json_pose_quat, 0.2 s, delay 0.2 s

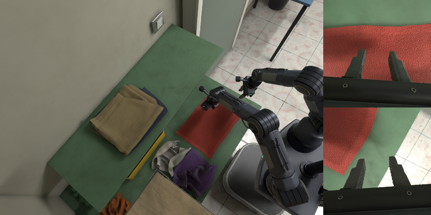R 459 -217 861, 18 10 -98, 50 -86 0, 40. L 593 -31 847, 21 0 -98, -21 -98 -5, 39. Base. Camera 410 489 2070, 31 -27 -91, -80 -59 -10
{"right": {"position": [0.459, -0.217, 0.861], "rotation": [0.026, -0.960, -0.259, -0.100], "gripper": 0.040}, "left": {"position": [0.593, -0.031, 0.847], "rotation": [0.013, -0.989, 0.106, -0.103], "gripper": 0.039}, "base": [0.000, 0.000, 0.000]}

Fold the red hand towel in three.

{"left": {"position": [0.605, -0.075, 0.865], "rotation": [-0.007, -0.987, 0.057, -0.152]}}
